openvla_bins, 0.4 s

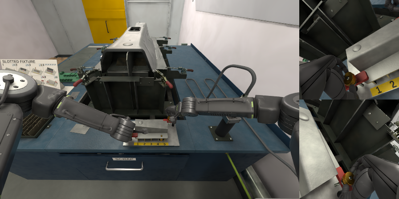R 116 113 647, 0 76 65, -42 -59 69, 19, tips 14 17 90, 14 61 91, 6 37 62, -8 33 55, -18 33 50. L -99 175 574, 0 77 64, 22 63 -75, 18, tips 14 -18 91, 14 -61 92, 5 -37 62, -9 -34 55, -18 -33 50. Base. Head 0 40. Camera 1327, 0 -76 -65

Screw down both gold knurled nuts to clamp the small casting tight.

127 128 128 128 94 99 60 128 128 128 128 128 128 128 128 128 128 128 128 128 128 128 127 128 128 128 123 123 59 128 128 128 128 128 128 128 128 128 128 128 128 128 128 128 128 128 128 128 128
